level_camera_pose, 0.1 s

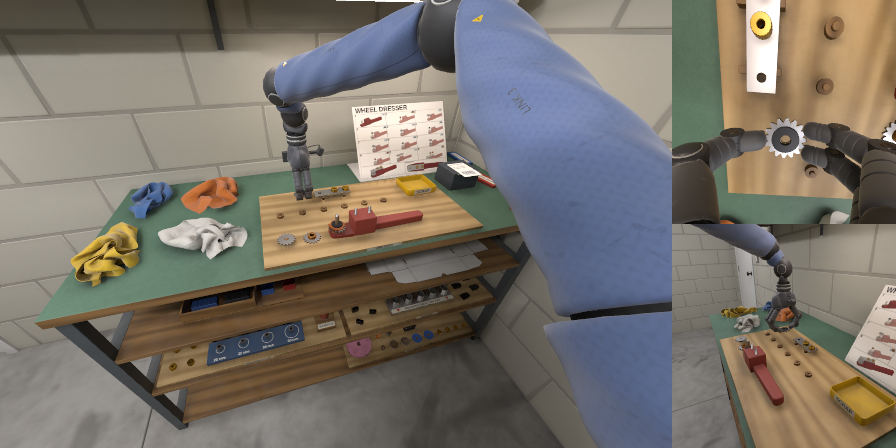R -121 451 774, 0 100 -1, 28 -1 -96, 41, tips 0 -32 159, 15 31 161, -15 32 160. Camera 511, 0 60 80, 100 0 0
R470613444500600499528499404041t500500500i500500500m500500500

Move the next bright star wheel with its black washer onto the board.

R466616449500600501528501404026t500507497i500493498m500493498
